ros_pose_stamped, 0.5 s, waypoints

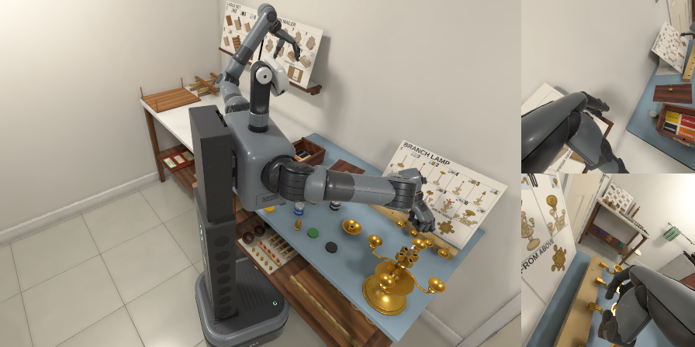R 660 -281 64, 4 -1 -100, 9 -100 1, 8, tips 17 29 108, 25 63 109, 6 44 75, -13 40 66. L 399 549 496, 1 0 -100, -98 20 -1, 96, tips 17 13 122, 29 -106 123, 6 -107 125, -18 -107 121. Base. Camera -264 -772 966, 31 71 -63, 93 -36 5
right_pose: {position: {x: 0.6598, y: -0.2813, z: 0.0640}, orientation: {x: 0.999, y: 0.045, z: 0.020, w: 0.004}}
right_gripper: {position: 0.0076}
right_thumb: {thumb_x: 0.0174, thumb_y: 0.0294, thumb_z: 0.1076}
right_index: {index_x: 0.0254, index_y: 0.0631, index_z: 0.1088}
right_middle: {middle_x: 0.0056, middle_y: 0.0439, middle_z: 0.0748}
right_ring: {ring_x: -0.0131, ring_y: 0.0403, ring_z: 0.0664}
left_pose: {position: {x: 0.3988, y: 0.5485, z: 0.4963}, orientation: {x: -0.633, y: 0.774, z: -0.002, w: 0.002}}
left_gripper: {position: 0.0960}
left_thumb: {thumb_x: 0.0169, thumb_y: 0.0127, thumb_z: 0.1219}
left_index: {index_x: 0.0291, index_y: -0.1060, index_z: 0.1235}
left_middle: {middle_x: 0.0056, middle_y: -0.1069, middle_z: 0.1246}
left_ring: {ring_x: -0.0180, ring_y: -0.1070, ring_z: 0.1210}
base: {forward: 0.0000, left: 0.0000, turn_left: 0.000}

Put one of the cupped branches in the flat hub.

right_pose: {position: {x: 0.6730, y: -0.2812, z: 0.0334}, orientation: {x: 0.999, y: 0.049, z: 0.020, w: 0.004}}
right_gripper: {position: 0.0074}
right_thumb: {thumb_x: 0.0166, thumb_y: 0.0296, thumb_z: 0.1082}
right_index: {index_x: 0.0251, index_y: 0.0632, index_z: 0.1093}
right_middle: {middle_x: 0.0056, middle_y: 0.0439, middle_z: 0.0749}
right_ring: {ring_x: -0.0131, ring_y: 0.0403, ring_z: 0.0665}
left_pose: {position: {x: 0.3992, y: 0.5488, z: 0.4959}, orientation: {x: -0.633, y: 0.774, z: -0.002, w: 0.001}}
left_thumb: {thumb_x: 0.0169, thumb_y: 0.0126, thumb_z: 0.1220}
base: {forward: 0.0002, left: 0.0000, turn_left: 0.000}
